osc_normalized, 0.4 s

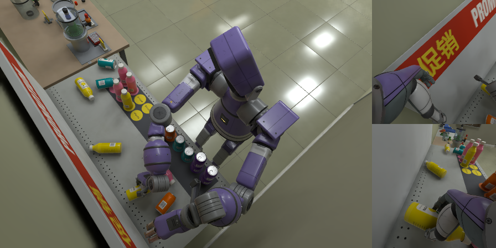R 566 -6 77, 39 18 -90, -22 -93 -28, 47, tips 16 16 124, 20 78 125, 4 78 126, -13 78 121. L 578 197 400, 16 -1 -99, -93 33 -15, 77, tips 15 -1 125, 21 -93 125, 4 -92 125, -13 -93 121. Base. Camera 572 218 1214, -32 -28 -90, -77 64 7

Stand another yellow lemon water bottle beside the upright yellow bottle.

[0.000, -0.011, 0.078, 0.000, 0.000, 0.000, 0.32, -0.014, -0.001, 0.000, 0.000, 0.000, 0.000, 0.000, 0.000, 0.000, 0.000, 0.000, 0.000, 0.000, 0.000, 0.000, 0.000, 0.000, 0.000, -0.60, 0.000, 0.000, 0.000, 0.000, 0.000, 0.000, 0.000, 0.000, 0.000, 0.000, 0.000, 0.000, 0.000, 0.000, 0.000]
